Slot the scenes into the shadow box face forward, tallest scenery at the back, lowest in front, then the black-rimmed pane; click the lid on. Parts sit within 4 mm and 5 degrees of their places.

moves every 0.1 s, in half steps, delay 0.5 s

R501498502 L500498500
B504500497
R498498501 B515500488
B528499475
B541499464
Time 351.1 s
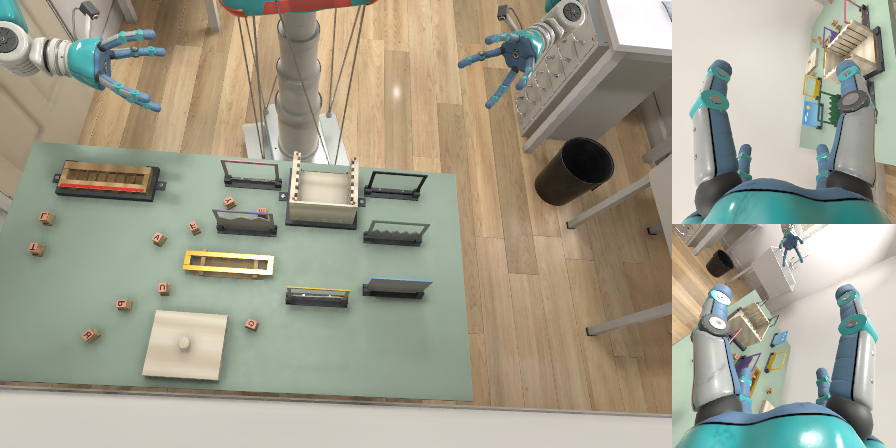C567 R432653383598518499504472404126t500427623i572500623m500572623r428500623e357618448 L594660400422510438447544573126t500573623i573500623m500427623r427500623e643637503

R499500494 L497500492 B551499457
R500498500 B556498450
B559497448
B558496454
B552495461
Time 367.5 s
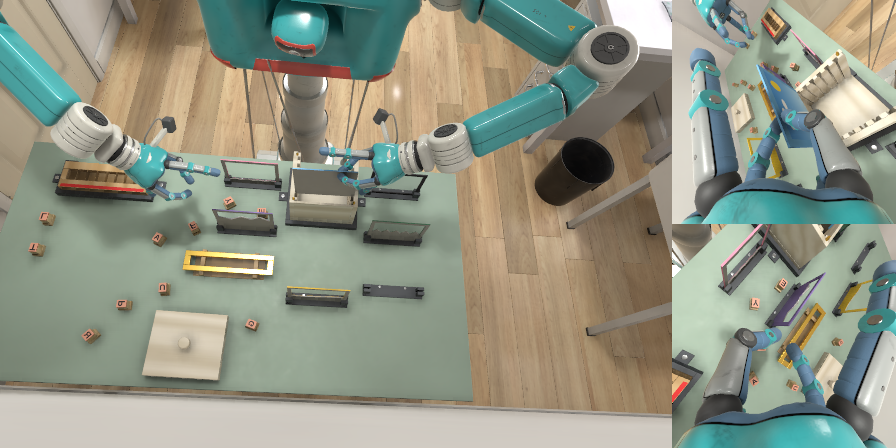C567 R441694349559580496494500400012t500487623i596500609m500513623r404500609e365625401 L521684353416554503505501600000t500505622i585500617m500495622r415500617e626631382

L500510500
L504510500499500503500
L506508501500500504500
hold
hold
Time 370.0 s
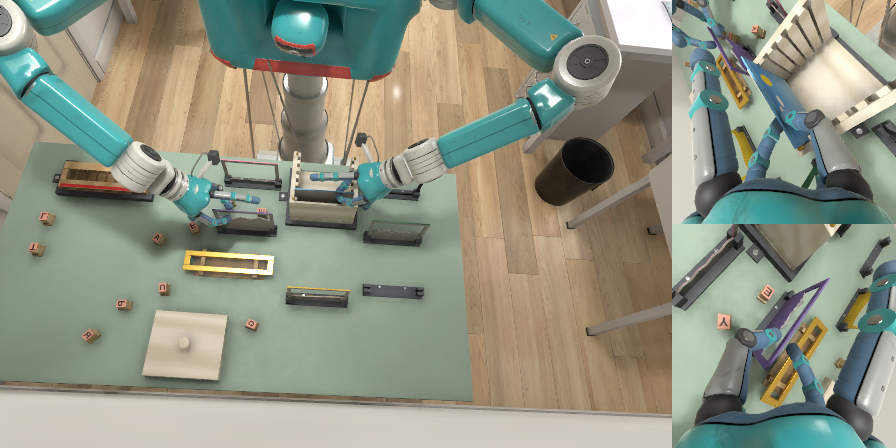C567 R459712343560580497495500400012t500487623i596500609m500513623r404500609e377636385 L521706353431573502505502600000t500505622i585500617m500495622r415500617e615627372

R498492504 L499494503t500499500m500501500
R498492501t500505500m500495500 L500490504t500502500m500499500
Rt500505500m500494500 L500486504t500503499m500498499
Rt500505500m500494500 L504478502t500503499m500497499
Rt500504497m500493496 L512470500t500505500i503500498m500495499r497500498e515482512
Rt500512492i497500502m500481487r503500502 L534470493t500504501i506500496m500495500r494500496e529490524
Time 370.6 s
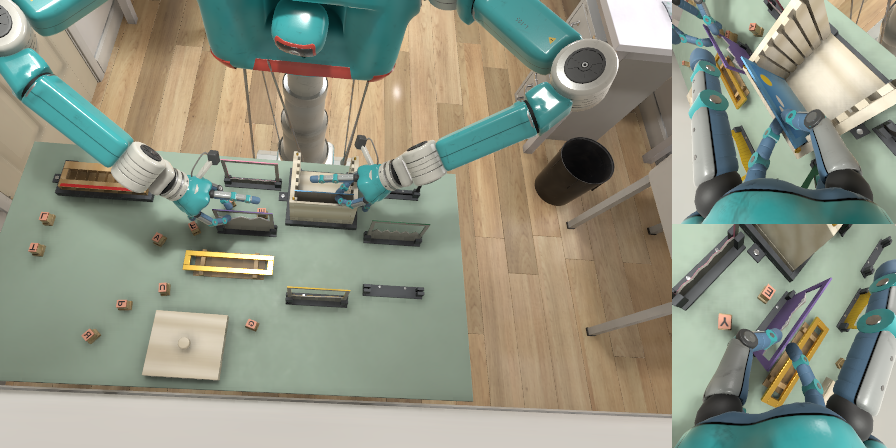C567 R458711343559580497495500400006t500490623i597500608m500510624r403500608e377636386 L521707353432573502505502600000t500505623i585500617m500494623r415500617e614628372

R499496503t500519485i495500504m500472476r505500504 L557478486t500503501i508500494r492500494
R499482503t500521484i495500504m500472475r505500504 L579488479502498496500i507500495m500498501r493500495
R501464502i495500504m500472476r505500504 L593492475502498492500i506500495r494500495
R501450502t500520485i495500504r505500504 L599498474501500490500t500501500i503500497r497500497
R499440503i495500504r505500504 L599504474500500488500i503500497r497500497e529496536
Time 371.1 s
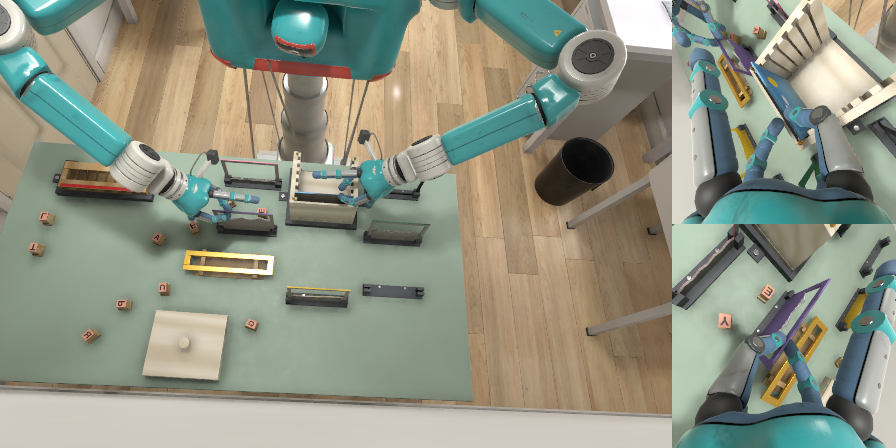C567 R458711343560580497495500400000t500494623i596500608m500506624r404500608e377636386 L523702353432573502505502600007t500510622i587500617m500490622r413500616e616625373

R501434502500498500500i494500504r506500504 L593508475501500490500i503500497r497500497e523496530
R504430502 L582512477500500493500i503500497r497500497e516500523
R516424507i495500503m500472477r505500503 L562514483500500496500e512506516
R529414513i494500503r506500503 L544512487
R550416521 L526510493501500497500
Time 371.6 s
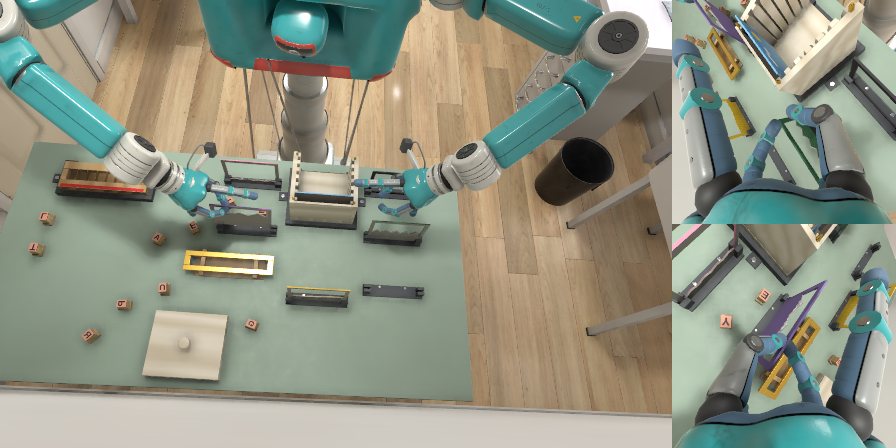C567 R458703343559580497495500400000t500495622i589500614m500505622r411500614e376632387 L547701346436577502505501600012t500513623i593500611m500487623r407500611e629626385

R568428526501500502500i495500502r505500502e535448481 L513510499i506500495r494500495
R582442529i495500502r505500502 L506506501
R591456533499500503500 L503504501i503500497r497500497
R596474537 Li502500498r498500498
R596488534
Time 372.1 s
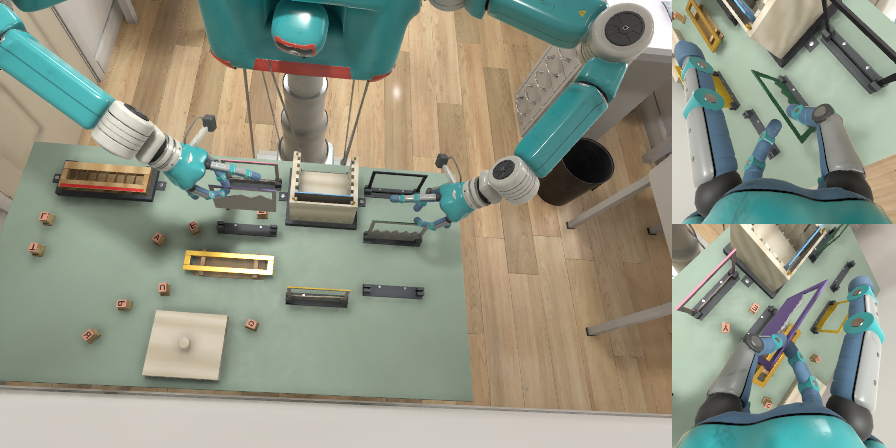C567 R463683344559580497495500400000t500495622i581500619m500505622r419500619e376622388 L565704341440580503505500600013t500513623i592500612m500487623r408500612e633626391

R588504532e577476464 Li502500498r498500498
R577518530501500502500 Li503500497r497500497
R554526523
R532528513
R513522506 Li502500498r498500498
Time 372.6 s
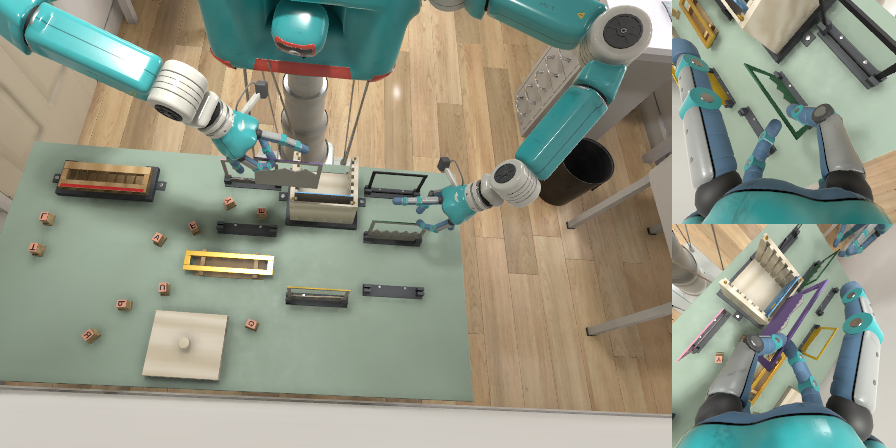C567 R487672353558582497495500400000t500495622i576500621m500505622r424500621e389610381 L566706341441580503505500600013t500513623i594500610m500487623r406500610e633627391

R505514504
R501508502
R499504503
hold
hold
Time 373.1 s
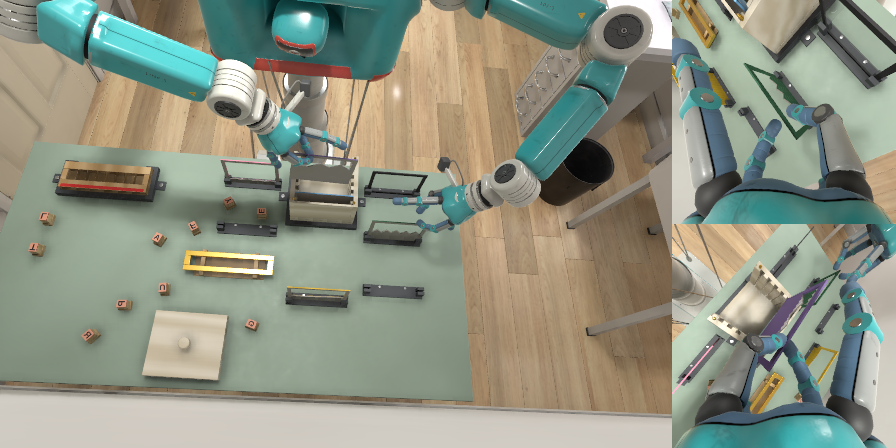C567 R502678358557582498495500400000t500495622i576500621m500505622r424500621e406607373 L566706341441581503505500600013t500513623i594500610m500487623r406500610e633627391

hold
R502500499499500498500
R505504497498502497500
R507508496497502495500
R505508497
R503508498499500498500
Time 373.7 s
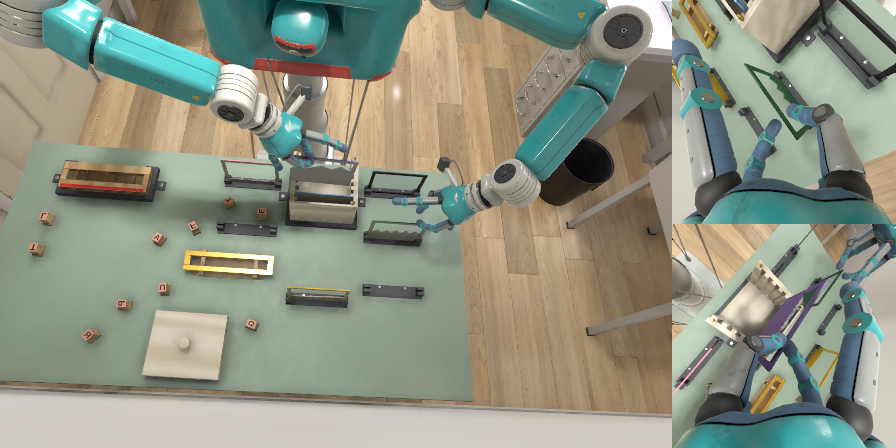C567 R503680359557582498495500400000t500495622i576500621m500505622r424500621e407608373 L566706341441581503505500600013t500513623i594500611m500487623r406500611e633627391

R501506502
R501506502
R501508502
R503508501
R506506501
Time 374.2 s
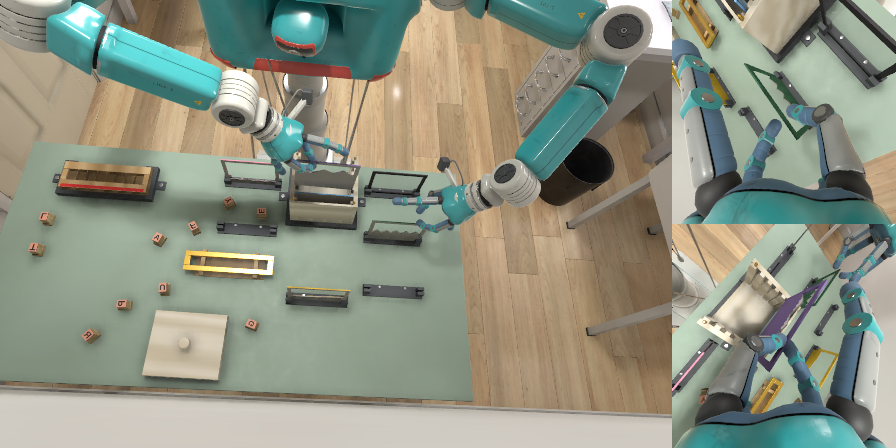C567 R504682357560580496495499400000t500495622i576500622m500505622r424500621e408609372 L566706341441581503505500600013t500513623i594500611m500487623r406500611e633627391

R504506502499500498500
R499512503 L500498500
R495524503500500496500 L494506494
R491536501500500493500e493518497 L490514487498500501500
R491550501500500493500e499528494 L493518488
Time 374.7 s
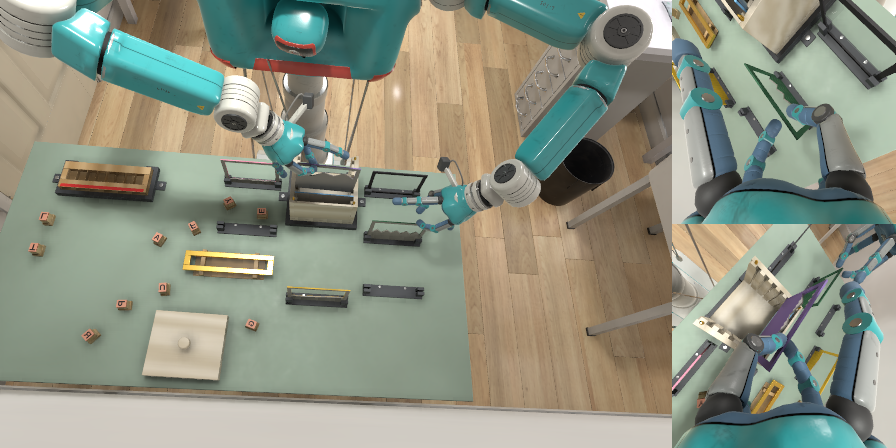C567 R505685357560580496495499400000t500495622i576500622m500505622r424500621e409611371 L566706341441581503505500600013t500513623i594500611m500487623r406500611e633627391

R494558501499500494500e504542491 L497518495
R498556504 L499514498
R499546503 L500508500
R501532502
R500520500 L499500503
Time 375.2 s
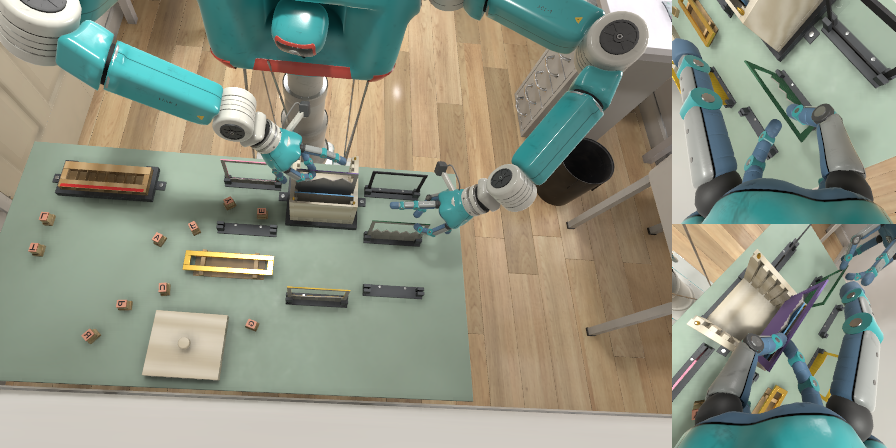C567 R503692357563578495495499400000t500495622i576500621m500505622r424500621e408614370 L565709339440580503505500600013t500513623i594500611m500487623r406500611e632629389

hold
R499500503
L501498502
hold
Rt500516490m500478484 Lt500496500m500504500
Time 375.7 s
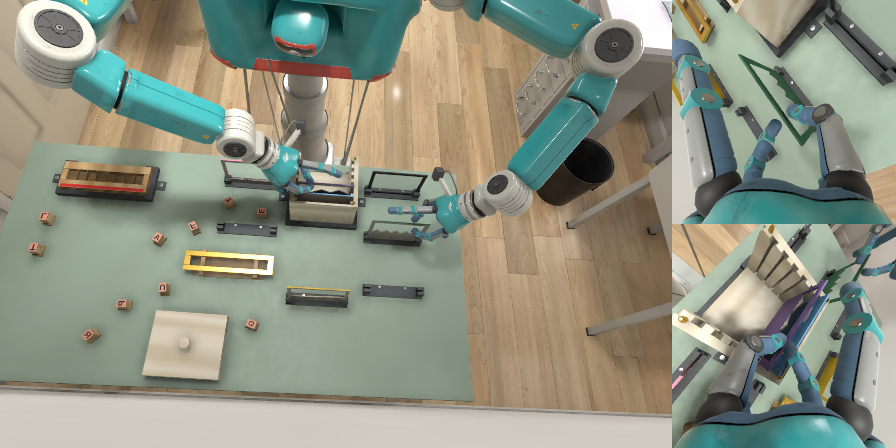C567 R503705357564576495495498400000t500495622i576500622m500505622r424500621e409624368 L564712338440580502505500600013t500513623i594500611m500487623r406500611e631631388

Rt500506497m500492495 Lm500505500
R499494503t500499500m500501500 Lt500495500m500505500
R500492504t500498500m500502500 Lt500495500m500506500
R500486504t500497499m500502499 Lt500495500m500506500
R498476504t500496499m500503499 Lt500495500
R494464506t500495500i509500495m500505499r491500495 Lt500496497i502500498m500508495r498500498
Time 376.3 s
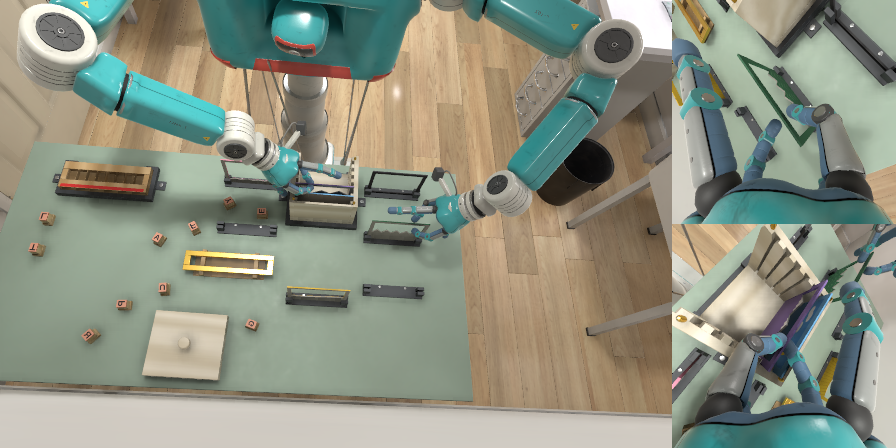C567 R503706357564576495495498400000t500495622i575500622m500505622r424500621e409625368 L564712338440580503505500600011t500512623i594500611m500488623r406500611e631631388

R479454511t500496501i514500492m500505500r486500492e478458514 Lt500488491i500500499m500520485r500500499
R458452519501500502500m500504501e464454522 L499496503t500481485i497500502m500529475r503500502
R432460528i513500492m500502501r487500492e441458534 L499482503t500480484i496500503m500528475r504500503
R414474536500500504500i509500494r491500494e427466542 L499464503t500480485i496500503m500528476r504500503
R408486541501500506500t500499500e426476548 L498448501i498500502m500528477r502500502
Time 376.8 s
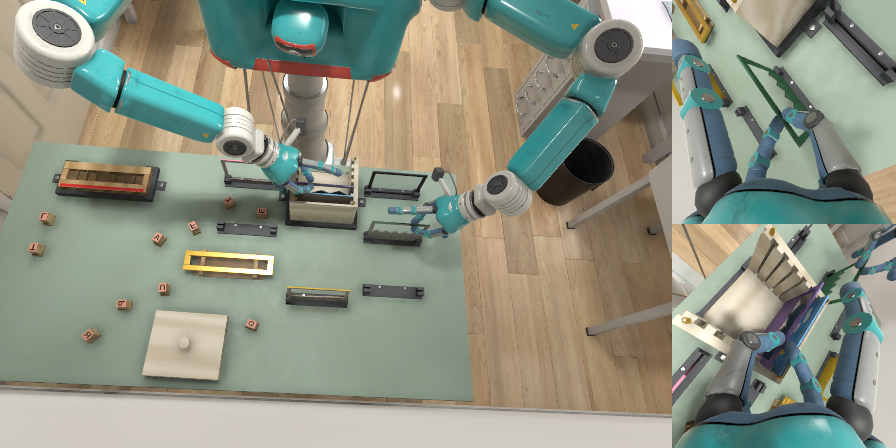C567 R503703358565576495495498400004t500491622i576500622m500508622r424500621e408623369 L564712338440580503505500600000t500506624i594500611m500493625r406500611e631631388

R408498541503500508500i503500498r497500498e430484550 L499440503i499500501r501500501
R409510540503500508500e431494552 L501434502
R413520538501498506500e435502552 L497430502
R422530534501498506500 L485422509
R435536528 L469416519
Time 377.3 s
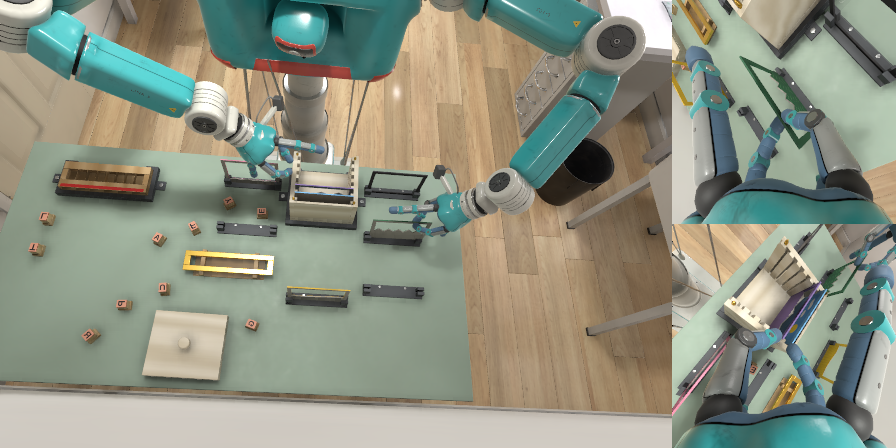C567 R489693363563577495494499400012t500488623i593500611m500513623r407500611e395612376 L564709339440580503505500600000t500505622i587500616m500495622r413500616e632629389

R458536519 L451420530
R477530512501500502500 L433432539
R489522505 L422448546e485468491
R495514503 L416464550e478472480
R498506501 L409480551e472478470
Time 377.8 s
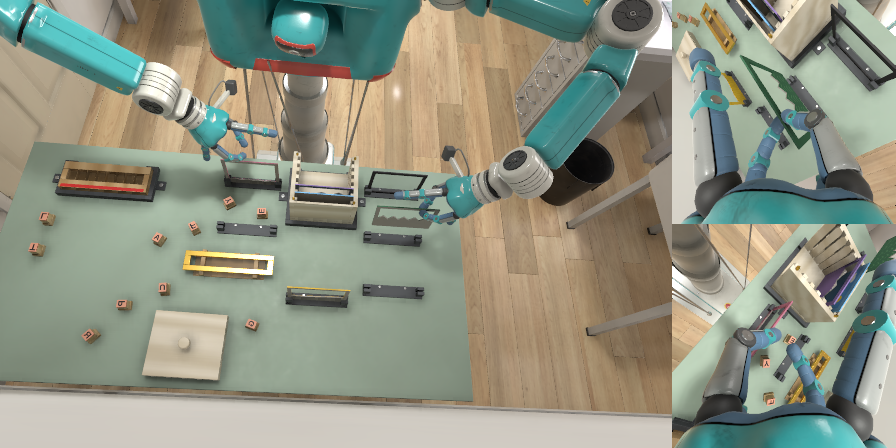C567 R463698374558581497495500400013t500487623i596500609m500513623r404500609e375612392 L562688340440580502504501600000t500505622i586500617m500495622r414500617e633619394

R500502500 L409494551501500502500e461480460
L416510547e458488455
L429522541
L451530530
L471532518
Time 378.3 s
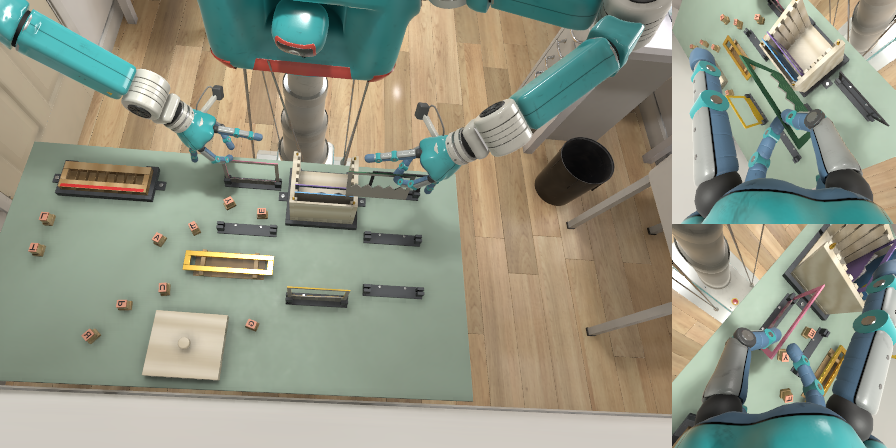C567 R458705376557582497495500400013t500487623i596500609m500513623r404500609e373616392 L542674351441580502505501600000t500505622i586500617m500495622r414500617e629611390

L486524508
L496514505
L499506503
L499504503
hold
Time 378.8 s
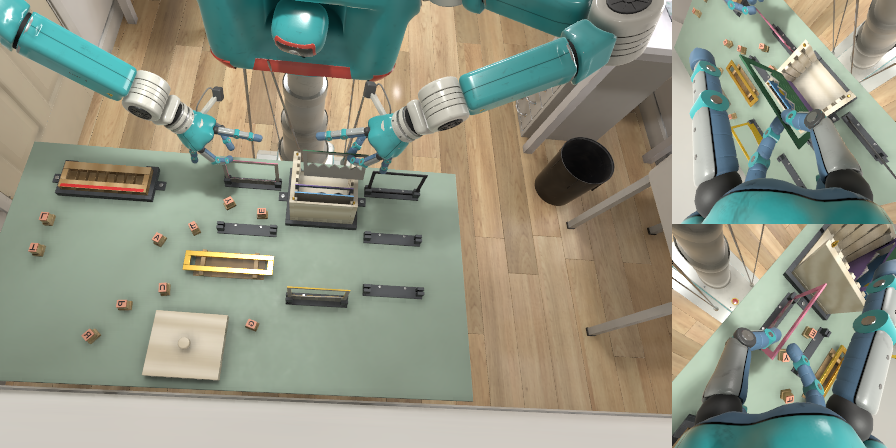C567 R458706376557582497495500400013t500487623i596500609m500513623r404500609e373616392 L524679361440580503505500600000t500505622i586500617m500495622r414500617e620610381

hold
hold
L497496502497498499500
L495496503496498498500
L493496504496498498500
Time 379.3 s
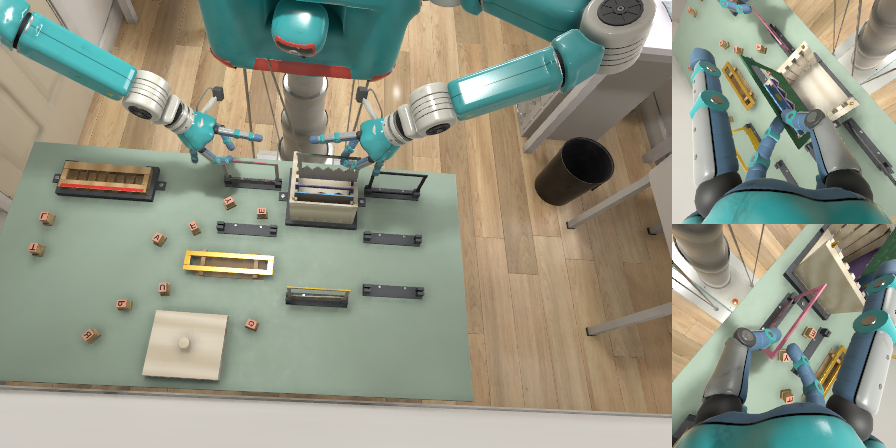C567 R458706376557582497495500400013t500487623i596500609m500513623r404500609e373616392 L522683362440580503505500600000t500505622i586500617m500495622r414500617e618611378

L493496504496498498500
L497498502
L499502503
L501506502
L499508503
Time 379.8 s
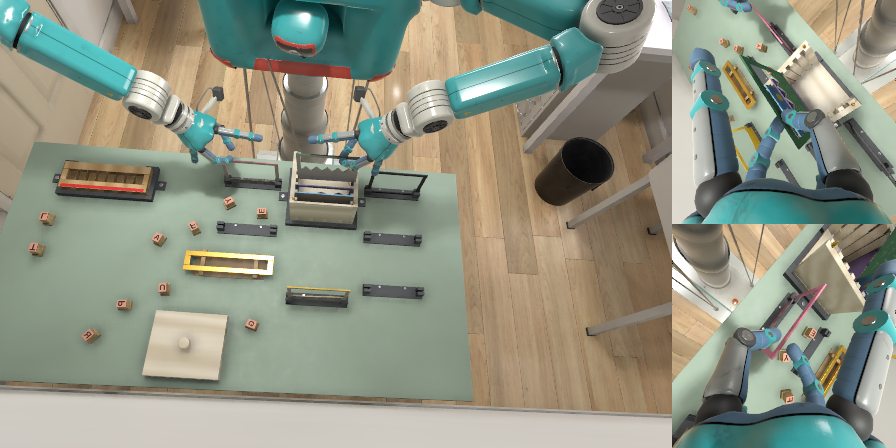C567 R458706376557582497495500400013t500487623i596500609m500513623r404500609e373616392 L521683362441581500503502600000t500505622i586500617m500495622r414500617e616610377

L497506502
L494506501
L496508500
L501512502499500503500
L507522500500500504500e504510500
